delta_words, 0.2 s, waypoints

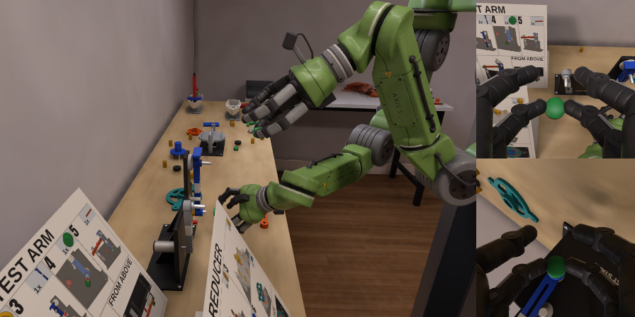R -19 500 804, -63 58 52, -1 66 -75, 33, tips 18 -24 147, 18 24 146, -18 16 145, -18 -16 145. L 36 181 598, -79 62 1, 1 0 100, 33, tips 18 25 147, 18 -24 147, -18 -16 145, -18 16 145. Base. Camera 1375, 1 39 92, 100 -3 0

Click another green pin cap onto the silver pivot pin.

R left 6 away 1 tipaway 0 open 1t500500500i500500500m500483492r500517492 L away 1 tipaway 0 open 1t500500500i500500500m500517493r500483493 B500500500
